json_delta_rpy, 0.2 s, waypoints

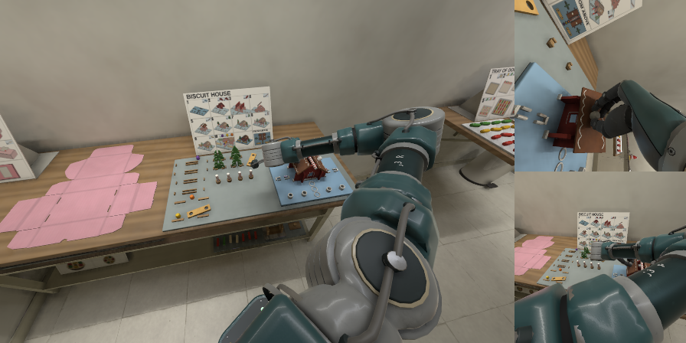R 375 -531 129, -34 -55 -76, 71 -68 17, 9, tips 15 31 125, 25 57 127, 6 53 125, -10 42 58, -22 41 53. Base. Head -43 49. Camera 109 -59 632, 48 -45 -75, -68 -73 0

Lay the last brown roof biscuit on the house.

{"arm": {"position": {"x": -2.4, "y": -2.0, "z": 0.2}, "rotation": {"roll": -1.3, "pitch": -1.8, "yaw": -1.5}, "grip": 0.00, "thumb": {"thumb_x": 1.5, "thumb_y": 8.1, "thumb_z": -2.1}, "index": {"index_x": -1.9, "index_y": -7.4, "index_z": -2.4}, "middle": {"middle_x": -0.2, "middle_y": -1.2, "middle_z": -1.1}, "ring": {"ring_x": -0.1, "ring_y": 0.2, "ring_z": -0.3}, "little": {"little_x": 0.4, "little_y": 0.0, "little_z": 0.0}}, "head": {"pan": 0.1, "tilt": 0.0}}
